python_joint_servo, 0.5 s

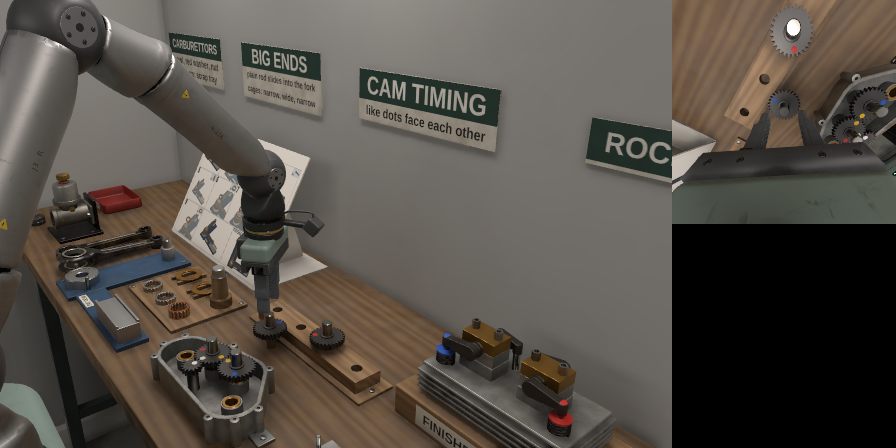R joints -28 28 -15 108 10 45 58, 506 137 97, 0 0 -100, -76 -64 0, 40. Torso joints 542. Camera 53 -646 597, 56 74 -38, 79 -61 -1
arm.servo_j([-0.489, 0.489, -0.253, 1.893, 0.166, 0.781, 1.016])
arm.gripper.move(0.040)
torso.move(0.542)

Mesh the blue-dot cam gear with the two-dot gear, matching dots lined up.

arm.servo_j([-0.475, 0.538, -0.239, 1.912, 0.185, 0.713, 0.999])
